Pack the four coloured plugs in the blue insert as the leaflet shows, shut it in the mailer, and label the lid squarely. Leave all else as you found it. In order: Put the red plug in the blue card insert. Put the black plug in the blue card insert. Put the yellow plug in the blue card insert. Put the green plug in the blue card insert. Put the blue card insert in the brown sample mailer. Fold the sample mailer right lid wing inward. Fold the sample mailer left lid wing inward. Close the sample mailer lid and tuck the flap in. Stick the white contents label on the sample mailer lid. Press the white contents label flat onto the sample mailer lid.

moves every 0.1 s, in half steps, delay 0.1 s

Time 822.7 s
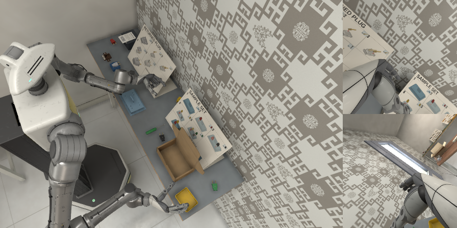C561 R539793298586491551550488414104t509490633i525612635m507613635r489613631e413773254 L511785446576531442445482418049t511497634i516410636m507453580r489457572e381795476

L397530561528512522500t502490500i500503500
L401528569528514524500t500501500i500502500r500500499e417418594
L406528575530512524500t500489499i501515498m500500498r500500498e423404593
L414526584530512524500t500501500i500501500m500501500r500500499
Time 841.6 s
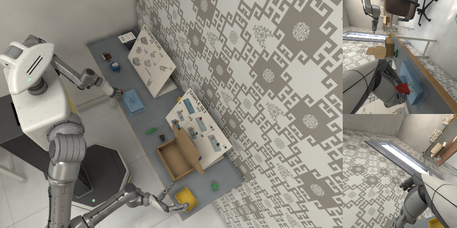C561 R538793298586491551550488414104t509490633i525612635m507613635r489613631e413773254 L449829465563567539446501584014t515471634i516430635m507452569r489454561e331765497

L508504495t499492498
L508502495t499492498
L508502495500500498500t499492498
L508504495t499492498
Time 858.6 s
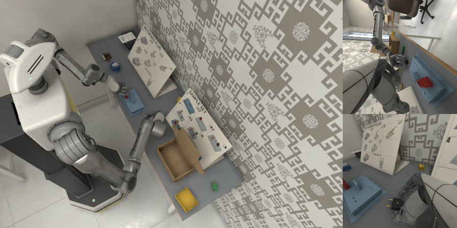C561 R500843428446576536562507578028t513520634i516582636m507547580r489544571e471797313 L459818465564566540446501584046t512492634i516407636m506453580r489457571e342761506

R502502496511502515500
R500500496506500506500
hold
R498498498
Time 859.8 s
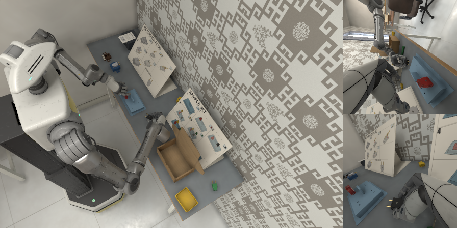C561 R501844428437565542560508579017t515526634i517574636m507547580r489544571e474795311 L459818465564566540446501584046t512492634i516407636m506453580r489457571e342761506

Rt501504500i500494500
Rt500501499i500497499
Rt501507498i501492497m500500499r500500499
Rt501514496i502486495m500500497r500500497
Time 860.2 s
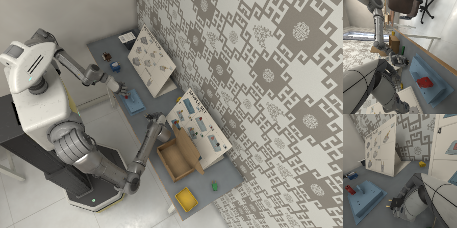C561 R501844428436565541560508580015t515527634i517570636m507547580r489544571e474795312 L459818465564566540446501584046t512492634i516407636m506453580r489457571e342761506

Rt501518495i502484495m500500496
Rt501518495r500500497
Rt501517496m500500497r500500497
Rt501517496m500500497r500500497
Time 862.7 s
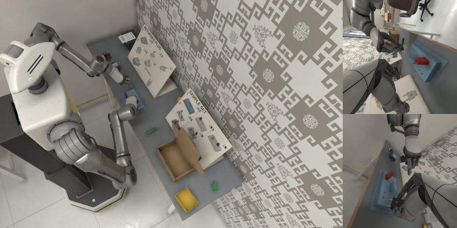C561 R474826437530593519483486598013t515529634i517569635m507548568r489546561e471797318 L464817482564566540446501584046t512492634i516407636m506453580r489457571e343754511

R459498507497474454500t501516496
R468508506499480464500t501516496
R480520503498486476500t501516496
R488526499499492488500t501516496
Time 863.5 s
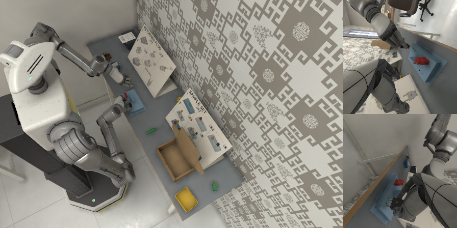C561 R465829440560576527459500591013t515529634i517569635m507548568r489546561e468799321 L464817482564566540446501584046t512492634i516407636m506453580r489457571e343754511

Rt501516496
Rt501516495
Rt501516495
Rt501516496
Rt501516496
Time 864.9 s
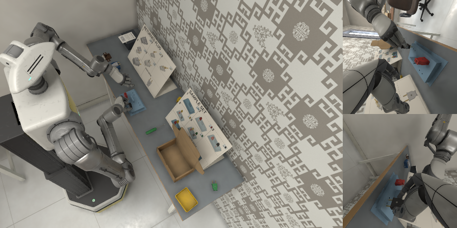C561 R465830440559576527459500591013t515529634i517569635m507548568r489546561e468799322 L464817482564566540446501584046t512492634i516407636m506453580r489457571e344754511

R500502506502500504500t501516496
R502502506t501516496
R504502506t501516496
R504504506t501516495
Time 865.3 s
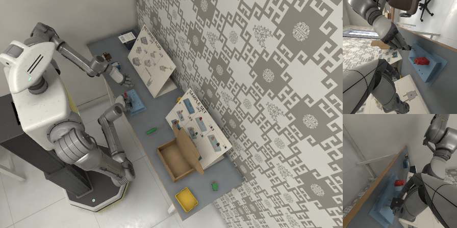C561 R466831442557577528459498591013t515529634i517569635m507548568r489546561e468799323 L464817482564566540446501584046t512492634i516407636m506453580r489457571e344754511

R504504504t501516495
R504502502t501516496
R504502502t501516496
R504502502t501516496
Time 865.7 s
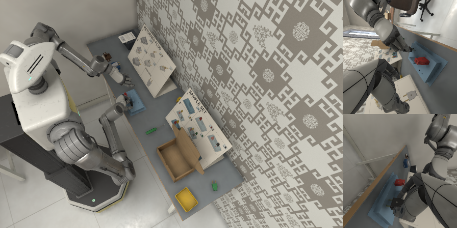C561 R467832444557577528459498591013t515529634i517569635m507548568r489546561e469799324 L464817482564566540446501584046t512492634i516407636m506453580r489457571e344754511

R502504502t501516496
R500506500t501516496
R500508498t501516496
R500510498t501516496
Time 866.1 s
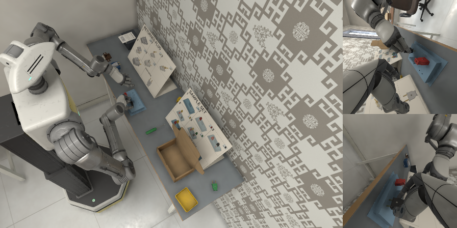C561 R467833445557577528459498591013t515529634i517569635m507548568r489546561e468799325 L464817482564566540446501584046t512492634i516407636m506453580r489457571e344754511

R500510498t501516496
R500510498t501516496
R500510498t501516496
R498510496t501516496
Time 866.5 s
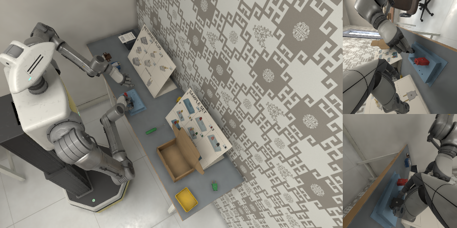C561 R467835445557577528459498591013t515529634i517569635m507548568r489546561e468799325 L464817482564566540446501584046t512492634i516407636m506453580r489457571e344754511

R498506496t501516496
Rt501516495
Rt501517495
Rt501517495
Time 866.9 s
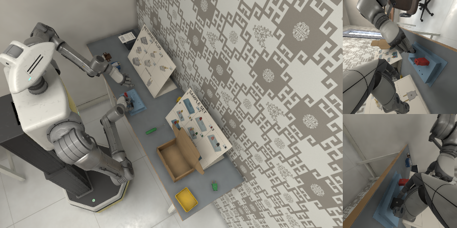C561 R467837445557577528459498591013t515529634i517569635m507548568r489546561e467799324 L464817482564565540446501584046t512492634i516407636m506453580r489457571e344754511

Rt501515496i502486496
Rt500507499i501493499
R500500498500500502500t500499500i500501500
hold
R500500498500502500500
R498496498t500500499i500501500
R496488498t500499500i500502500
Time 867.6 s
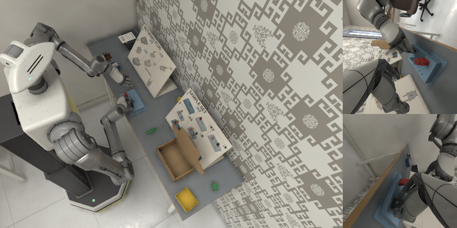C561 R467837445557578527459498591016t515527634i517571635m507548568r489546561e467799324 L464817482564566540446501584046t512492634i516407636m506453580r489457571e344754511

R494476496t499494500i500507500m500500502r500499502
R493464491t499491500i500510500m500499506r500498505
R489452485t498489500i500512500m499499506r500497507
R488442477t498489500i499511500m499500507r500498507
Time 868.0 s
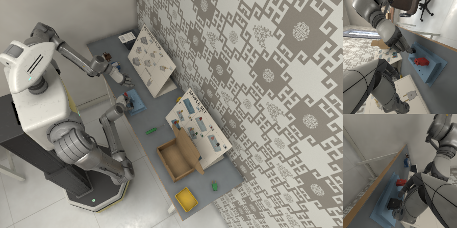C561 R466833444557577527460497591024t514522634i517578635m507548570r489545563e467799324 L464817482564566540446501584046t512492634i516407636m506453580r489457571e344754511

R490438469t498489500i499511500m499500506r500500505
R494442466i500508500m500500505r500500503e523490488
R500456468r500500502e523490486
R506474472m500500502e517492485
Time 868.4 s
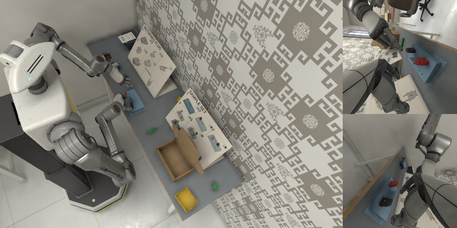C561 R464821439557577528459497591044t512509634i516592635m506547578r489543570e470798322 L464817482564565540446501584046t512492634i516407636m506453580r489457571e344754511

R505486482e507496488
R503494490
hold
hold
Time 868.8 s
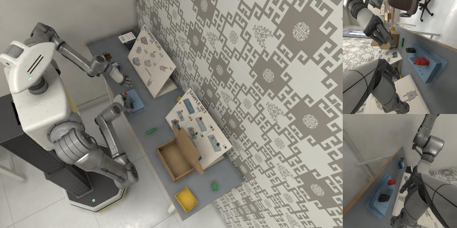C561 R466817435557577527459497591046t512508634i516593635m506547580r489543571e472797319 L464817482564566540446501584046t512492634i516407636m506453580r489457571e343754511

hold
B500494500
B500481500
B500465499
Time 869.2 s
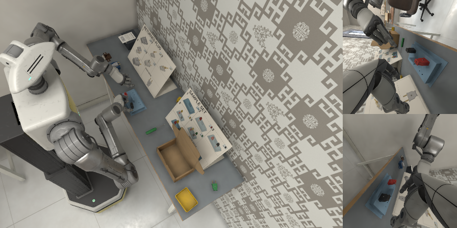C561 R466817435557577527460498591046t512508634i516593635m506547580r489543571e473797319 L465818481564566540446502584046t512492634i516407636m506453580r489457571e344754510

B500453499
B500448499
B500451499
B500461499
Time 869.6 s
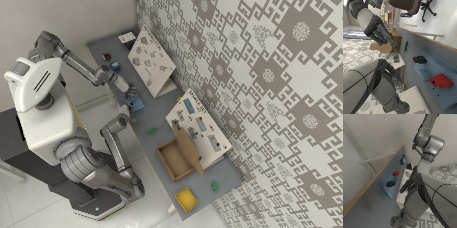C561 R476817416557577527460497592046t512508634i516593635m506547580r489543571e481797302 L476817462564565540446501584046t512492634i516407636m506453580r489457571e353754495

B500476499
hold
hold
hold
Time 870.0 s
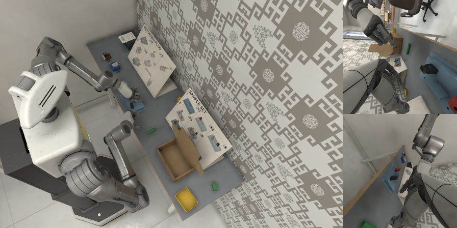C561 R480817409557577527460497592046t512508634i516593635m506547580r489543571e486797293 L479817455564566540446501584046t512492634i516407636m506453580r489457571e358754485

hold
hold
hold
hold
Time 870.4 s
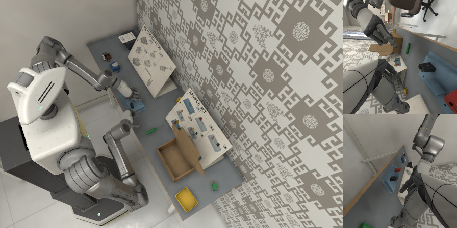C561 R480817409557577527460498592046t512508634i516593635m506547580r489543571e486797293 L479817456564565540447501585046t512492634i516407636m506453580r489457571e358754485

hold
hold
hold
R489496489502502502500 L510496497498494504500t500501500i500501500
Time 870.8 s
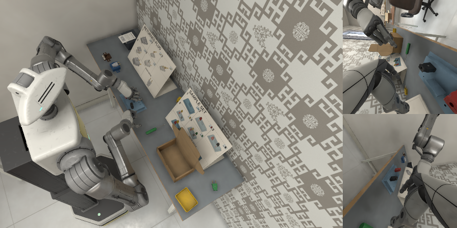C561 R480817409557577527460498592046t512508634i516593635m506547580r489543571e486797293 L479818456564566540447501584046t512492634i516407636m506453580r489457571e358754485

R476494478502504504500 L524496496493488508500t500498500i500504500
R455490463503506508500 L544496495487480511500t501494500i500508500
R437488451505510512500 L560498496483474515500t502491500i500509500
R427486432509516517500 L582502500481468519500t502491500i500504500
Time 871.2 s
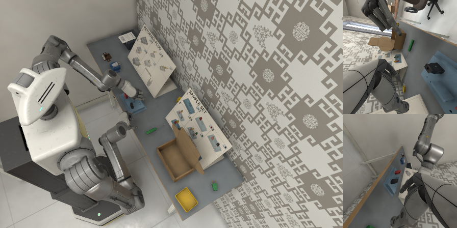C561 R473816404555579526463494593046t512508634i516593635m506547580r489543571e481798290 L486818456556572541438504578040t512489634i516413636m506453580r489457571e365754487

R426486416510520523500 L598506501478466520500t500502500i500502500
R445488402512526529500e411496395 L610510502478466520500t500498499i501507499m500500499r500500499
R470490392514528533500 L616514502483470519500t500503500i500502500m500499500r500500501
R498496386513530535500 L618518505485474517500t501497500m500500501
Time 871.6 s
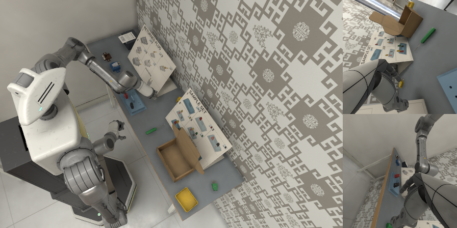C561 R460813387544586525481482596046t512508634i517593635m506547580r489543571e463800273 L506821457535585540420504560032t513485634i517419635m506453580r489457570e389758489

R525500381513530535500 L616518506485476513500i499500500m500500501r500500501
R547504383514530533500 L608518508487480511500t500491499i500508499m500500498r500499498
R560506386514528531500 L600518507491484507500t500498500i500499500m500500499r501500500
R570508393512526529500 L588516506496488506500t500499500m500500501
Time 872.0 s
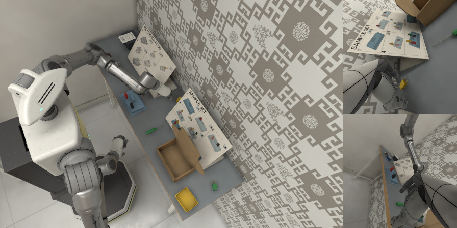C561 R465814363526593527508471595046t512508634i517593635m506547580r489543571e452787243 L529825459519591536411501547026t514480634i516422635m507453579r489456570e415760484

R578508397512526525500e501394402 L576516506496492502500r500500501
R583508404510524525500e504400420 L562514506498496500500m500500501
R587510408510522525500e503410436 L546514505
R593512411510522523500e504420450 L530510504
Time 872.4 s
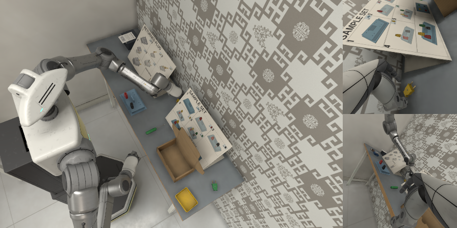C561 R481815342511594531530467589046t512508634i517593635m506547580r489543571e452765221 L544829460515593534409499542029t513481634i516417636m507453581r489456571e431760477

R595512413509524521500e509432463 L516506501
R596512417509522521500e518442473 L506502502
R600514421508522523500
R604514423508522523500
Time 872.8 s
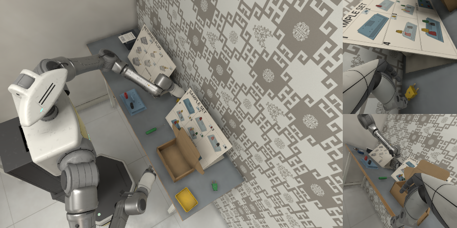C561 R501818324500593537549467581046t512508634i517593635m506547580r489543571e455749212 L548830460516593534409500542029t513481634i516417636m507453581r489456571e435760474

R606514427509522521500
R609514432509522521500
R611514436510522523500
R611516440510522525500
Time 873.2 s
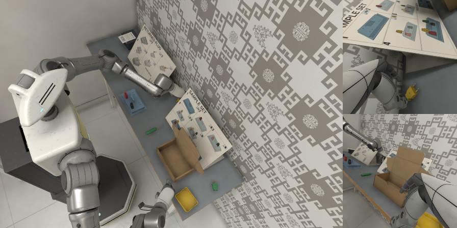C561 R523821309490589545566472570046t512508634i517593635m506547580r489543571e464740210 L548830460516593534409500542029t513481634i516417636m507453581r489456571e435761474

R612516444508524523500
R616514450508524523500
R615514456508524525500
R619516467508524527500
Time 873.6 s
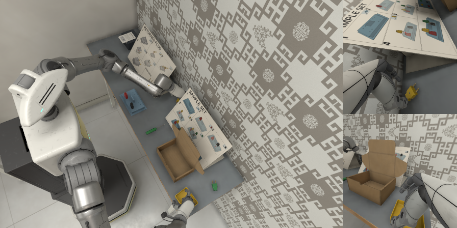C561 R547824298483582554580480556046t512508634i517593635m506547580r489543571e481735214 L548830460516593534409500542029t513481634i516417636m507453581r489456571e435761474

R620518477510524527500
R621516491510524525500
R618516505508522523500
R617516521506520523500
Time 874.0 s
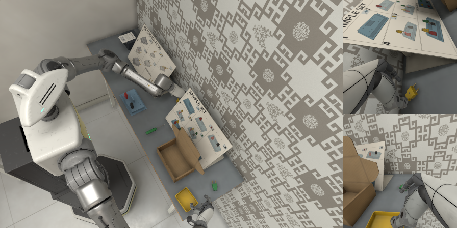C561 R572828295477573564591494540046t512508634i517593635m506547580r489543571e500735225 L548830460516593534409500542029t513481634i516417636m507453581r489456571e435761474

R612516532505518520500
R599514539505516514500
R581514538503512510500
R556510530501508508500
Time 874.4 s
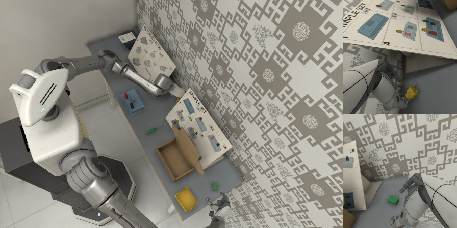C561 R595831301475566570595505529046t512508634i517593635m506547580r489543571e515743243 L548831460516593534409500542029t513481634i516417636m507453581r489456571e435761474

R535504521500506504500
R513502511
R502500504500502500500
hold
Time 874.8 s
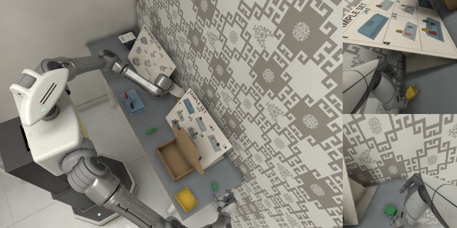C561 R603832305475565572596508527046t512508634i517593635m506547580r489543571e521748254 L548830460516593534409500542029t513481634i516417636m507453581r489456571e435761474

hold
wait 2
R494496502 L496498502
R492494503
L496498504
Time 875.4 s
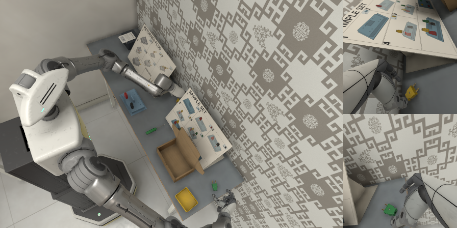C561 R603833305475565572596508526046t512508634i517593635m506547580r489543571e521749254 L548830460516593534409500542029t513481634i516417636m507453581r489456571e435761474

L496498502
hold
hold
L500504502
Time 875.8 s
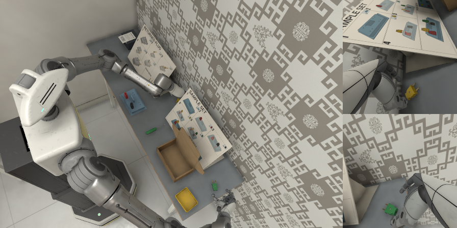C561 R602832305475565572596508526046t512508634i517593635m506547580r489543571e521748253 L548830461516593534409500542029t513481634i516417636m507453581r489456571e434761474

L502512504500498500500
L504522506500496500500
L505530508502496498500
L507536513504496498500
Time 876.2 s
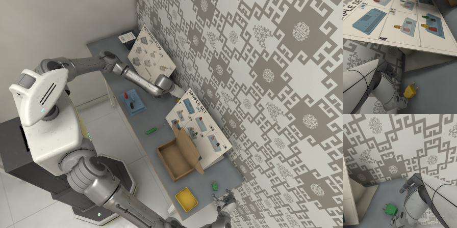C561 R602832305475565572596508526046t512508634i517593635m506547580r489543571e521748253 L549834462515593535409500540029t513481634i516417636m507453581r489456571e435762473

L507538511502496498500
L503530510502496498500
L501522508
L500514506502498498500
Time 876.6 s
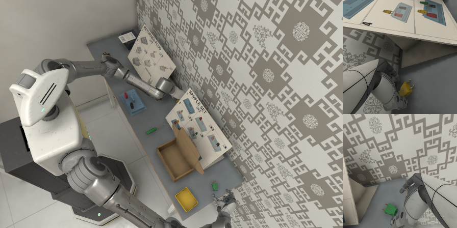C561 R602832305475565572596508526046t512508634i517593635m506547580r489543571e521748253 L550842464515592537407500538029t513481634i516417636m507453581r489456571e437766468

L500508502
L498502502
hold
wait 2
Lt500498500i500502500
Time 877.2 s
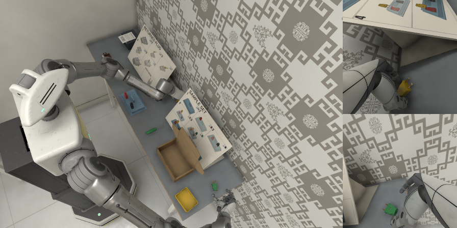C561 R602832305475565572596508526046t512508634i517593635m506547580r489543571e521748253 L551843465515591538407500537029t513481634i516417636m507453581r489456571e438768466

Lt501495500i500505500
Li500505500
Lt501496500i500505500
Lt501497500i500505500
Lt501497500i500505500
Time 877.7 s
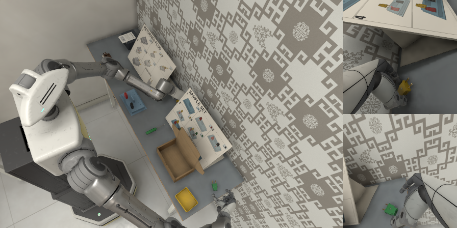C561 R602832305475565572596508526046t512508634i517593635m506547580r489543571e521748253 L551843465515591538407500537021t514476634i517423636m507453580r489456571e438768466

Lt501497500i500505500
Lt501497500i500506500
L496498500500498500500t501497500i500506500
Lt501496500i500506500
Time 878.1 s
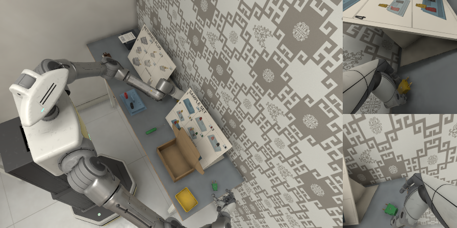C561 R602832305475565572596508526046t512508634i517593635m506547580r489543571e521748253 L551843465515591538407500537015t515472634i517429636m507453580r489456571e438768466

Li500504499
Lt500490498i501510497m500500497r500500497
Lt501484495i502516494
Lt501483495i502516494m500500496r500500497
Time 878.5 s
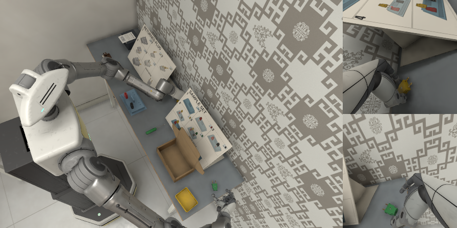C561 R602832305475565572596508526046t512508634i517593635m506547580r489543571e521748253 L551843464515591538407500537013t515472634i517431636m507453579r489456570e438768466

Lt502481495i503518495m500500497r500500497
Lt502481495i503517495m500500497r500500497
Lt502482495m500500497r500500497
Lt501482495m500500497r500499497
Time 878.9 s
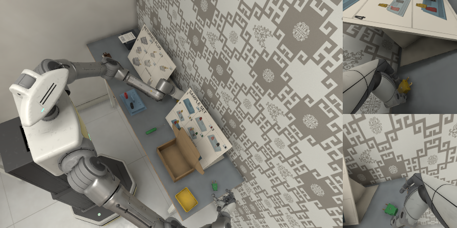C561 R602832305475565572596508526046t512508634i517593635m506547580r489543571e521748253 L551843464515591538407500537013t515471634i517431636m507453575r489456566e438768466

Lt501482495m500500497r500499497
L494492500t501482495m500500497r500499497
L490484499t501482495m500500497r500499497e499488510
L476476492t501482495m500500497
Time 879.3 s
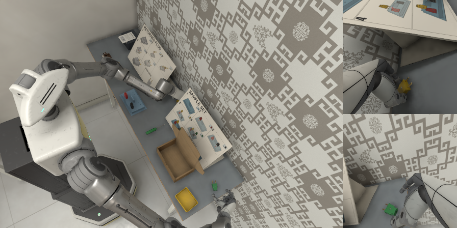C561 R602832305475565572596508526046t512508634i517593635m506547580r489543571e521748253 L550842464515591538407500537013t515471634i517431636m507453571r489455562e437768466

L461468485t501482495m500499497r500499499
L440462474500498500500t501482495r500499499
R494496500 L424454464500496500500t501482495m500499499
L411454455500492500500t501482495
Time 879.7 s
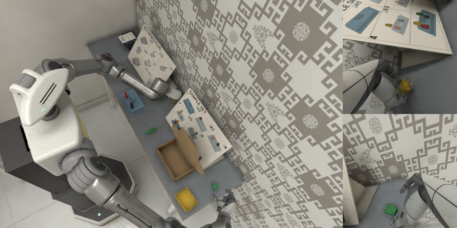C561 R602832305475565572596508526046t512508634i517593635m506547580r489543571e521748253 L541836460515591538407500536013t515471634i517431636m507452568r489454560e430767472

L403454449500488502500t501482495
L400456445500482502500t501482495e439516512
L400460443500478502500t501482495
L398466440500474500500t501482495
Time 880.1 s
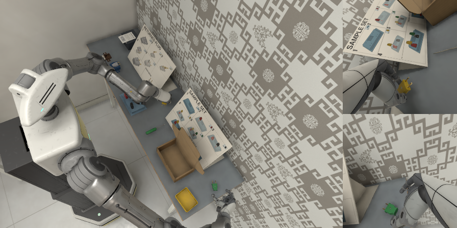C561 R602832305475565572596508526046t512508634i517593635m506547580r489543571e521748253 L521826449511591539403500526013t515471634i517431636m507452568r489454560e415770476

L400472439500470500500t501482495
L400480437500464502500t501482495e467550457
L408490437500458502500t501482495e480554444
L430508447500452502500t501482495
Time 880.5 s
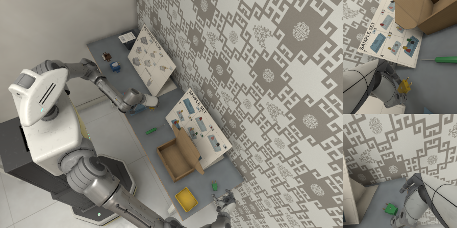C561 R602832305475565572596508526046t512508634i517593635m506547580r489543571e521748253 L501821437502592540400501504013t515471634i517431636m507452568r489454560e404779471

L457524463502450502500t501482495
L495540486502452502500t501482495
L528548506502458502500t501482495
L551554522500468502500t501482495e553512460
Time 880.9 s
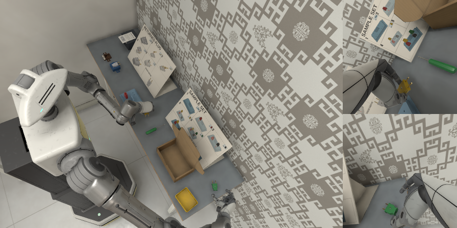C561 R602832305475565572596508526046t512508634i517593635m506547580r489543571e521748254 L495827431488592538405500470013t515471634i517431636m507452568r489454560e404790456

L560554530500478500500t501482495
L548550528500488500500t501482495
L533542518500494498500t501482495
L515534509500498498500t501482495
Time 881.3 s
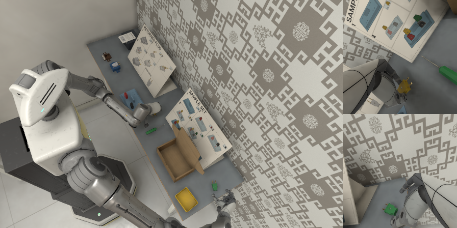C561 R602833305475565572596508526046t512508634i517593635m506547580r489543571e521748253 L505838436481591536410499456013t515471634i517431636m507452568r489454560e413792450

L504524502t501482495
L498516502t501482495
L498508502t501482495
Lt501482495
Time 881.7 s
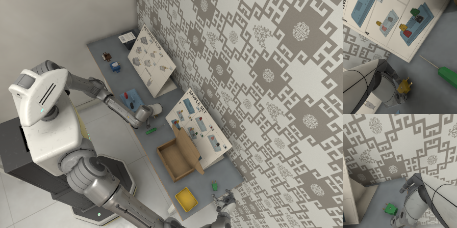C561 R602832305475565572596508526046t512508634i517593635m506547580r489543571e521748253 L507843437482591536410500456013t515471634i517431636m507452568r489454560e414792448

Lt501482495
L496498500t501482495
Lt501482495
Lt501482495
Lt501482495
